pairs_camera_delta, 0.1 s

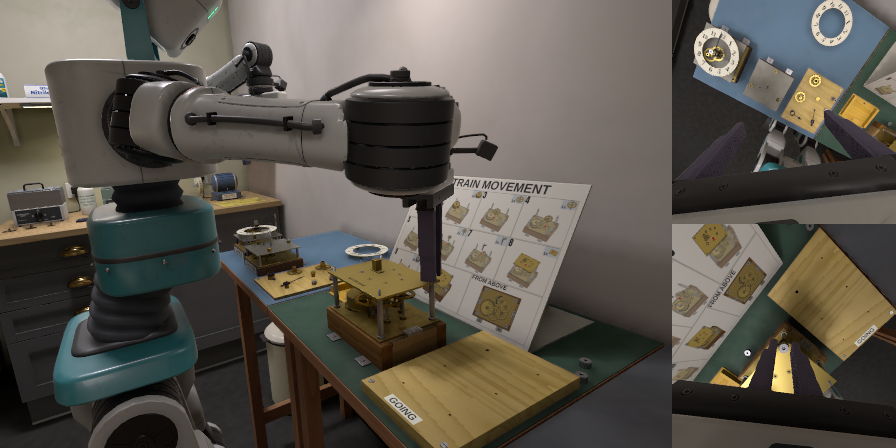R 158 78 647, 7 97 21, -49 22 -85, 22. L -182 -173 1041, 7 97 21, 91 3 -40, 128. Base. Camera 357, -7 -98 -21

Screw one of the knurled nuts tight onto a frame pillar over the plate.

R: position x=+0 y=+0 z=+0 rotation rx=-1.8 ry=-26.3 rz=-5.7 | L: position x=+0 y=+0 z=+0
